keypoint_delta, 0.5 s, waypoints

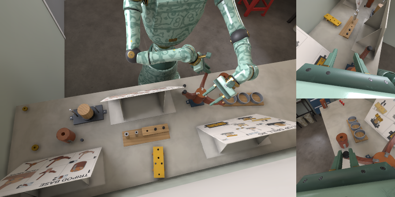R 392 783 563, 79 61 -4, -5 -1 -100, 20. L 343 741 348, -62 71 -33, -45 1 89, 50. Base. Camera 966, 4 91 42, 100 -4 0

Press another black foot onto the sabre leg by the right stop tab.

R500490494497503480499504520 L500500498501502502501503502 B500499500
